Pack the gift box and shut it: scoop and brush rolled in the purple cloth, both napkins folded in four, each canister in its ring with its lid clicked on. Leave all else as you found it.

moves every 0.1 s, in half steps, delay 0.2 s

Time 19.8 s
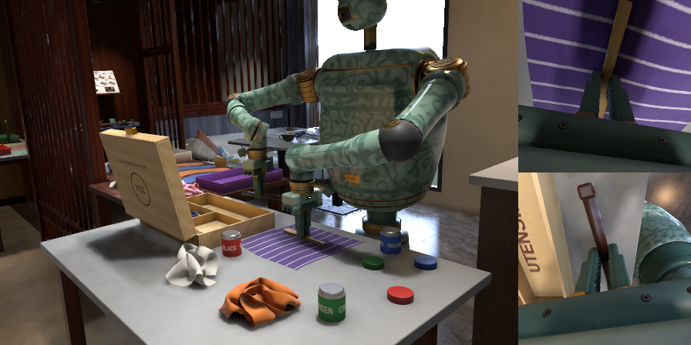C512 R496596599500600500558500581012e477523666 L526608534500600500423500437012e576536484

L502498499
hold
L500500500
hold
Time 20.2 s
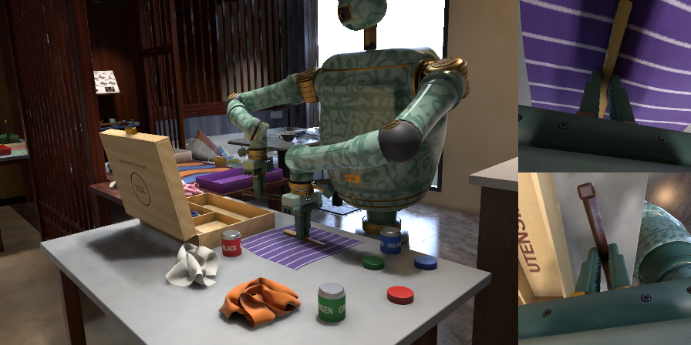C512 R496596599500600500558500581012e477523666 L526609534500600499423499437012e576536484

hold
hold
L502498499500500500512
hold
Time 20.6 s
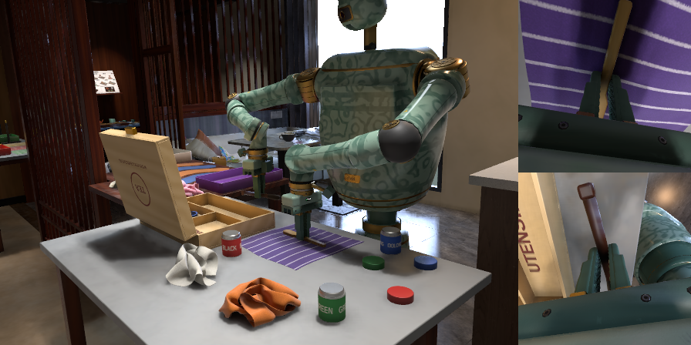C512 R496596599500600500558500581012e477523666 L526609534500600499423500437012e575536484

hold
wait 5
R505496496 L502480499500500500503
R508492489 L504460498500502500507
R514488478 L510444493500508500500
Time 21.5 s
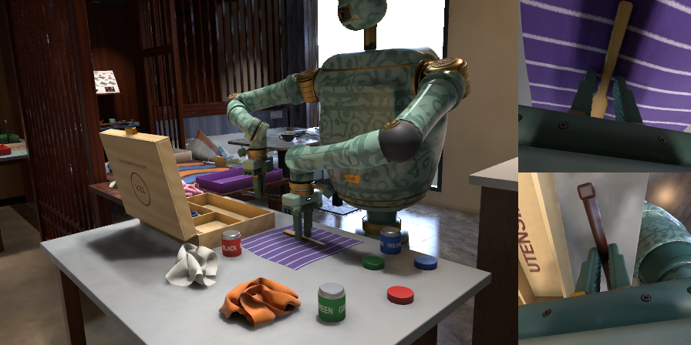C512 R496596599500600500558500581012e477523666 L527609534500600499423500437024e576536484

R521488468500502500500 L520438486502514499500
R523492465500504500500 L530450479502522499500
R523494465500504500500 L537466476499530498504
R521496466500504500500 L541478474499534498500
